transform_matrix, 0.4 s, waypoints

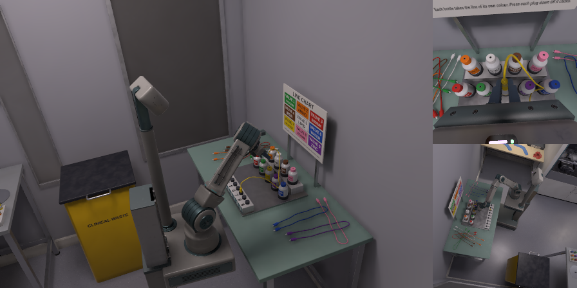R 532 440 186, 65 7 -76, 13 -99 2, 13. Base. Camera -50 -1080 1295, 16 83 -53, 97 -24 -9
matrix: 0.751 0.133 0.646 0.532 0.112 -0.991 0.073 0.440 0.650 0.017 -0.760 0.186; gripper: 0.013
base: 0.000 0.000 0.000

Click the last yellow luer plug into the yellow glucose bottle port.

matrix: 0.708 0.115 0.697 0.535 0.084 -0.993 0.078 0.444 0.701 0.003 -0.713 0.148; gripper: 0.000
